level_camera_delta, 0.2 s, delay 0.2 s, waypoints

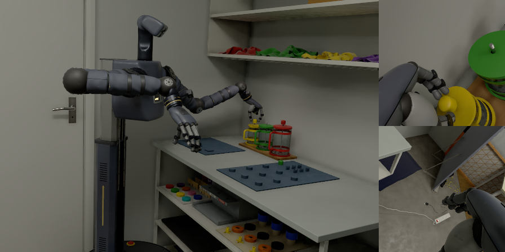R 7 325 1362, 0 100 0, 69 0 -72, 96, tips 15 -12 123, 21 106 124, 4 106 125, -13 107 122, -28 104 102. L 429 394 2419, -1 100 0, -99 0 -16, 28, tips 16 -25 124, 23 -69 125, 6 -67 125, -10 -42 56, -22 -41 51. Base. Camera 565, 1 19 98, 100 -5 0

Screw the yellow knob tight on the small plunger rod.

R501501500 L501500499499397499501t499501500i500499500m500498501r500504507l501501506 B500500501
